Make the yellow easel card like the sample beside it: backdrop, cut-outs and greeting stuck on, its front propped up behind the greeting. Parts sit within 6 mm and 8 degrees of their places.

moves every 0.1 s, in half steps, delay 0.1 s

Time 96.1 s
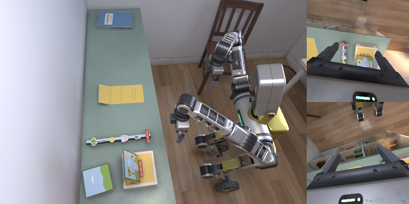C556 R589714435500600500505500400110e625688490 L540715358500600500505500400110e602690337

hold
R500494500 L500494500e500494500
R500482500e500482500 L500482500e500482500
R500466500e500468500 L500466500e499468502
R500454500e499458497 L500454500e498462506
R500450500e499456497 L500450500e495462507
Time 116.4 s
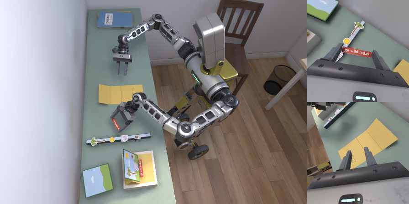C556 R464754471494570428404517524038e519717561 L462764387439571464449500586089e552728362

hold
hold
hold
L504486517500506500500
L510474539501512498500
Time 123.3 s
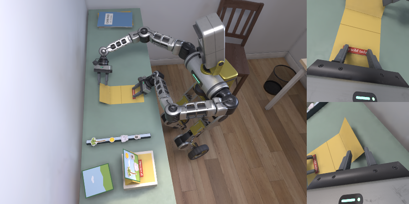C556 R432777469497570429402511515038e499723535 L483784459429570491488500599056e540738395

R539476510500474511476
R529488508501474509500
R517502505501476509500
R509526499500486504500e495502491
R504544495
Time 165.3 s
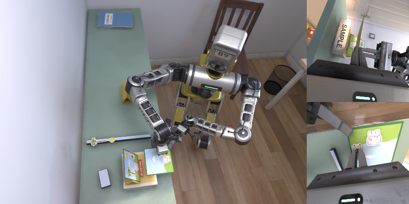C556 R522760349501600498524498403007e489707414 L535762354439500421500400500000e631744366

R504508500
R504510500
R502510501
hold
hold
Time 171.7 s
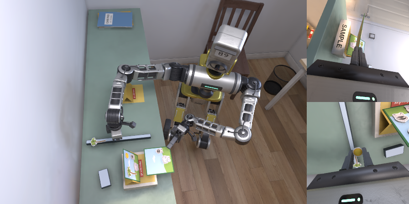C556 R470755365500600499522499402027e475712436 L535762354439500421500400500000e631744367

R584456460
R589466459e531470457
R591480458498500499500e532476455
R590494456e534486451
R584522460e529496456
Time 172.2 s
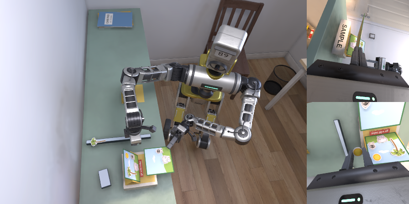C556 R494744354500600499522499402027e483704424 L535762354439500421500400500000e631744367

R573546466e525504463
R546556478499500497500
R522552490
R505532498
R500510500
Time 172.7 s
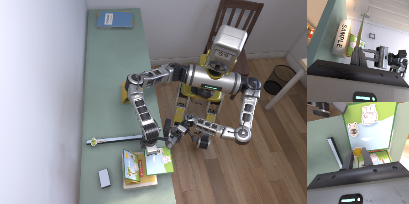C556 R510755346501600499522499402027e488706416 L535762354439500421500400500000e631744366

hold
hold
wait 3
R500518500
R502534501
R502530501
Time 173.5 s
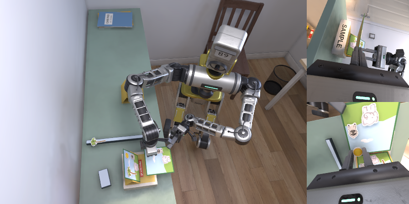C556 R510758346501600498521498402027e487707416 L535762354439500421500400500000e631744366

R501518498
hold
R500502500499500502510
R500500500499500502508
hold
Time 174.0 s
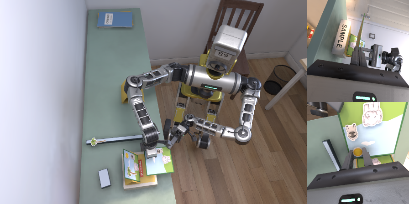C556 R510762346501600498521498402028e487709415 L535762354439500421500400500000e631744366

R500500500
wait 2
R500492500
R500484500
hold
R500496500
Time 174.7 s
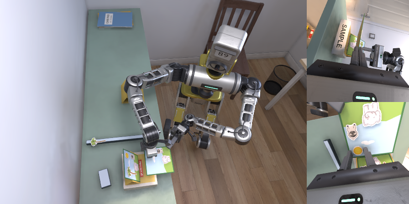C556 R510760346501600498521498402035e487708415 L535762354439500421500400500000e631744366

R500500500500500500473
hold
hold
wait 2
R500504500
R500510500
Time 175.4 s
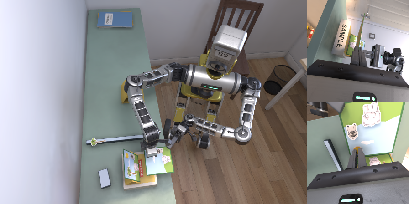C556 R510760346501600498521498402005e487708415 L535762354439500421500400500000e631744366

R497512501
R497510501
hold
R500504500
hold
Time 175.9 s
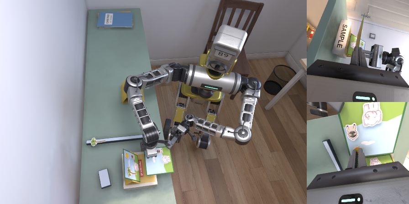C556 R510762346501600498521498402005e487709416 L535763354439501421499400500000e631744366

hold
R500488500
R500474500
R500466500
R503466503500500500540
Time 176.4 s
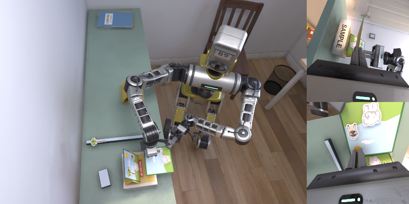C556 R510759346501600498521498402005e487708416 L535762354439500421500400500000e631744366

R511472520502502501540
R516476539501502503540
R488482560499502502522
R452490573499502502500
R424500568501502503500e458510573
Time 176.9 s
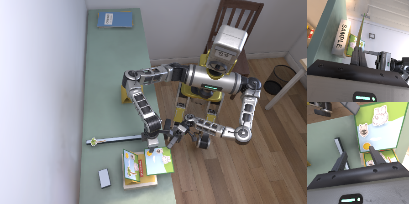C556 R509752356499600498520498402067e484706422 L535762354439500421500400500000e631744366

R408506552500502504500e466514566
R400512540501502503500e471522557
R398518535501504503500e478524547
R397518528500504504500e484522539
R397518522500502504500e489516532
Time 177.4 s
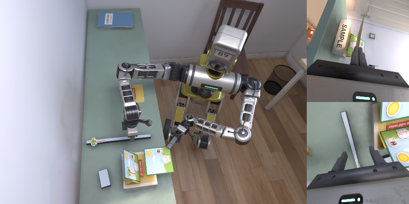C556 R483755370496600498517499402067e474711440 L535762354439500421500400500000e631744366

R395522516500502504500
R395524512
R396526506500502504500
R396526499500502504500
R398528489498502504500
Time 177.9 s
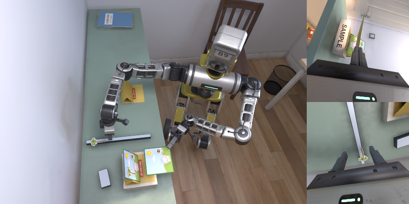C556 R454761373493600499516500401067e472715444 L535762354439500421500400500000e631744366

R404530481498504504500
R422528474500504504500
R446522473500502504500
R473510482498500504500
hold
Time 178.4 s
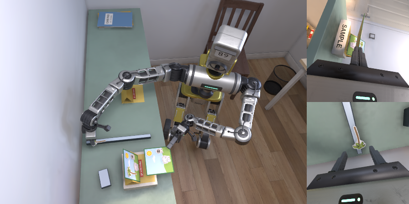C556 R433768369490600499513500401067e476717431 L535762354439500421500400500000e631744366

hold
R502500496
hold
hold
hold
R500522500
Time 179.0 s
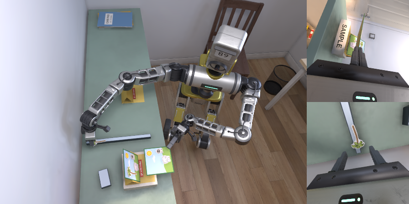C556 R432768368490599498513500401067e477717430 L535762354439500421500400500000e631744366

R498544499
R498550499500498500500
R499546497
R499534497500498500500
R501520498
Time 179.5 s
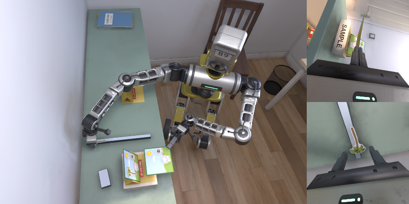C556 R432778368490599498514500401067e476721429 L535762354439500421500400500000e631744366

hold
hold
hold
R500500500500500500476
hold
hold
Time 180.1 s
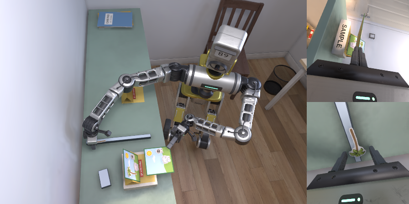C556 R432781367490599498515500401058e476722429 L535762354439500421500400500000e631744366

hold
hold
R499500502500500500493
R500500500500500500504
hold
R500500500
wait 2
R500488500
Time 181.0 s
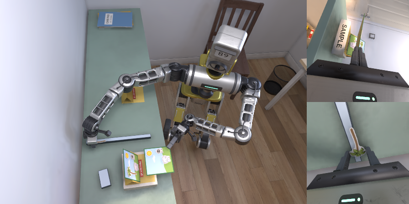C556 R432781367490599498515500401048e476722429 L535762354439500421500400500000e631744366

R502476501
R514466508
R529462519e486478544
R550450526e483474556
R569440523e486478553
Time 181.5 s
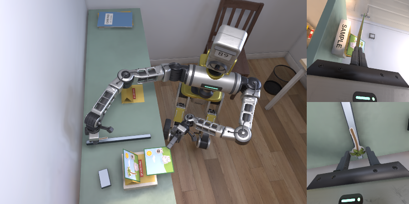C556 R437773370489599498515500401048e474719434 L535762354439500421500400500000e631744366

R578438516e492482540
R582442506
R586448497
R589452490
R591454484
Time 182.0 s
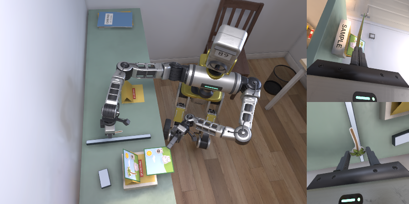C556 R459757372489599498515500401048e473714444 L535762354439500421500400500000e631744367

R591458480
R592462474
R591466469499502497500e520468463
R591470465
R590474462
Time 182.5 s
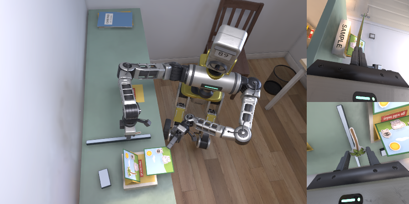C556 R484746365490599498514499401048e476707437 L535762354439500421500400500000e631744367

R589480455
R586484450
R584490444
R580498438e555478436
R571510430e560488434
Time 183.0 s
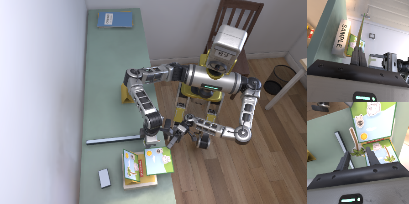C556 R508742351490600498514499401048e486701420 L535762354439500421500400500000e631744367

R555522426
R531542422
R508554425
R489554443497500501500
R479542463
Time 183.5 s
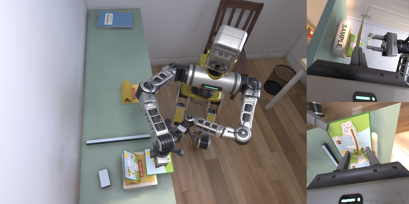C556 R518751331491600498514500401048e503703402 L535762354439500421500400500000e631744366

R482522481
hold
hold
R499500502
hold
hold
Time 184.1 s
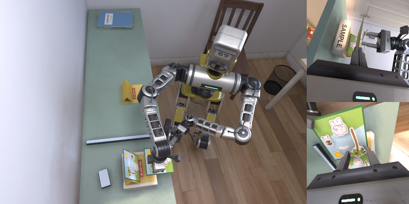C556 R516756328490599497514499401048e505707399 L535762354439500421500400500000e631744366

hold
R500518500
R500536500500502500500
R498534499
R500520500
hold
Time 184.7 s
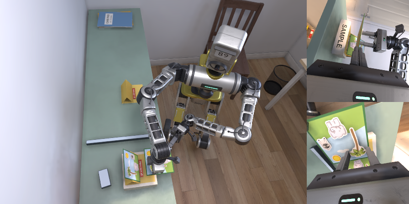C556 R515761328490599497513499401048e504709399 L535762354439500421500400500000e631744366

R500502500500500500510
R498502499501500498508
hold
R500500500
hold
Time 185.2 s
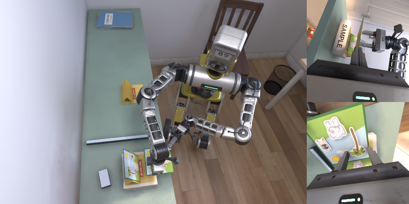C556 R515762328491600498513499401056e504710399 L535762354439500421499400500000e631744366

hold
R502492501
R502484501
hold
hold
R500500500500500500460
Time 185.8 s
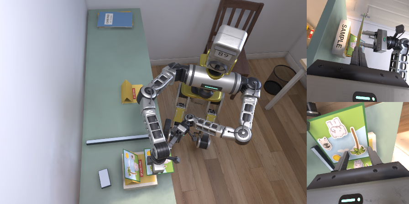C556 R515760328491600498513499401056e504709399 L535762354439500421500400500000e631744366

R500500500500500500460
R500500500500500500464
hold
hold
R500504500
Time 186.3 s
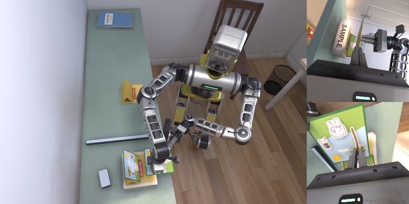C556 R515760328491600498513499401007e504709399 L535762354439500421500400500000e631744366

R500508500
R498512499
R497512501
R497508501
hold
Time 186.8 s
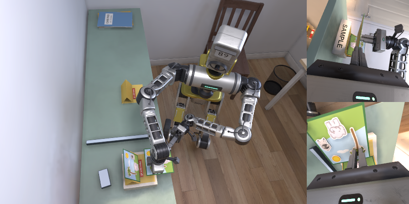C556 R515762328491600498513499401007e503710399 L535763354439501421499400500000e631744366

hold
R500488500
R502474501
R504466500
R506466500500500500519
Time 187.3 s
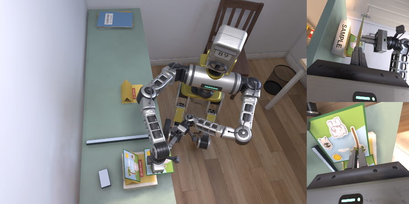C556 R515759328491600498513499401007e504709399 L535762354439500421500400500000e631744366

R516468504501498492500
R527470507501494483500 L501498498
R538468507500492474500 L509488484
R550462510499492467500 L520474467
R555460513500492463500 L534460451
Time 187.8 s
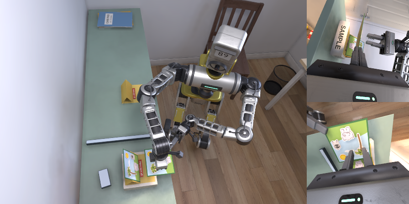C556 R523750330506600498517497401026e504706400 L536760351439500421500400500000e632743366

R557458515501492461500 L540450441
R554458516501494461500 L543444435e561452485
R554454516500496463500 L543444435e561452489
R552452516500496463500 L543444435e561456493
R550448515501498461500 L542448437
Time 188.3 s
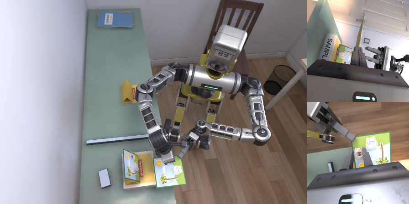C556 R538737334541591499520490403026e501707402 L547746335439500421500400500000e648732362

R548446514501500461500 L533456447
R547442513499500462500e487502510 L525466461
R542440513500502463500e487502510 L513482479
R538438512501504461500e488504508 L505494493
R535438510501504461500e488508508 L500500500
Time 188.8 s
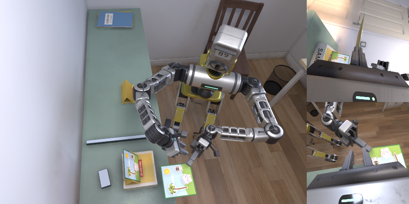C556 R551721338570571499515483403026e498708404 L554737324439500421500400500000e658725362

R531436509501506461500
R527436507503508462500
R522436505504508465500
R519436501504510465500
R515438500505512463500
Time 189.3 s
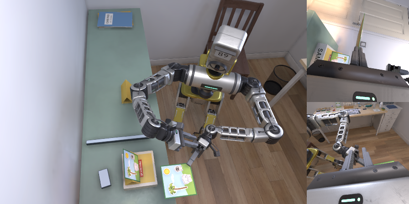C556 R558703339591542494502482402026e495711406 L554737324439500421500400500000e658725362

R507440499505512463500
R503440497506512466500
R500444496508514466500
R494446493508516466500
R489452491508516466500
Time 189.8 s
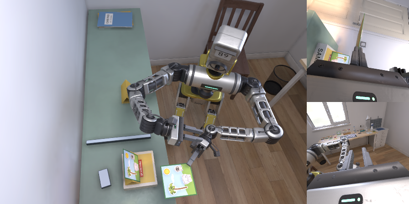C556 R560687339598511484485490402026e491715409 L554737324439500421500400500000e658725362

R485456489510516467500
R481462488511516468500
R478466486513518469500
R474472485515518469500
R470478483515518469500e482512523
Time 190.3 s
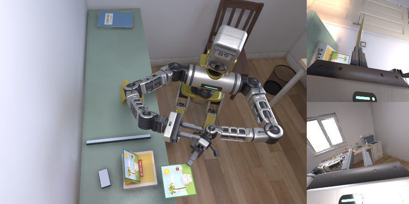C556 R554676335593483467468508405026e486720413 L554737324439500421500400500000e658725362

R468486484516518472500
R466490483518518473500
R464498483521516472500
R462508482520516474500
R461514484522518474500
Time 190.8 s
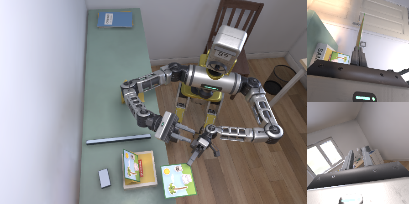C556 R545674331579467449459534415026e481724419 L554737324439500421500400500000e658725362

R462520486522516474500
R462528488524516475500
R461534485525514476500
R463540489525514476500
R465548490526514479500
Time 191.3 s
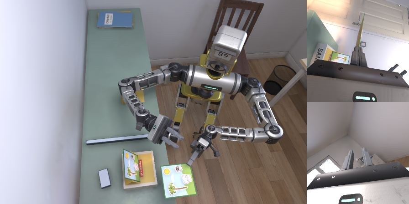C556 R534681327561464430459561432026e477728427 L554737324439500421500400500000e658725362

R466556494526512479500
R467560497527510477500
R472566499529508478500
R476570501531508478500
R479576504531506478500
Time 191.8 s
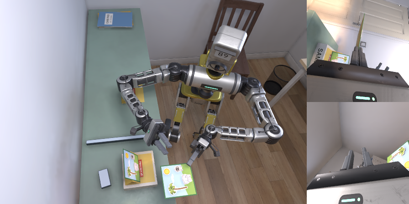C556 R525697326546473416469584456026e474731435 L554737324439500421500400500000e658725362

R482580507529506478500
R485586509529504478500
R488588512531502478500
R493592517531502478500
R499594519528500479500
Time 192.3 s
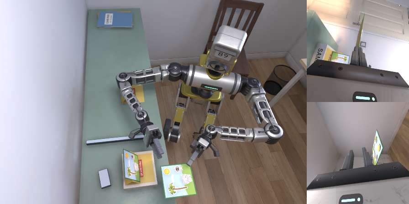C556 R521721329538490408488598484026e472735444 L554737324439500421500400500000e658725362

R501582518524500484500
R501562513518500488500
R501534507509498493500
hold
R500500500500500500500
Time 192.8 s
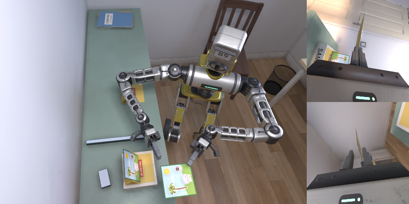C556 R521737332538500408500600500026e471739449 L554737324439500421500400500000e658725362

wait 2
R505502483498500499500
R510504465
R511504463
R511500470
R512500472
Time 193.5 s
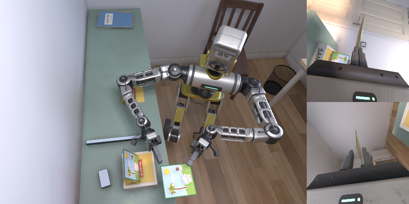C556 R523738326538499408500600499026e472741443 L554737324439500421500400500000e658725362

R511500474
R506500485
hold
hold
R500500500498500499474
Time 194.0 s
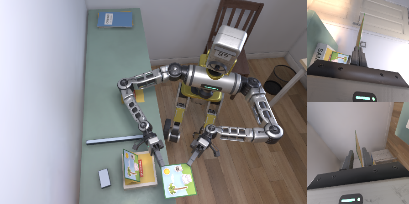C556 R525738321538499408501600499026e474741438 L554737324439500421500400500000e658725362

hold
hold
hold
hold
hold
L500498500500500500516
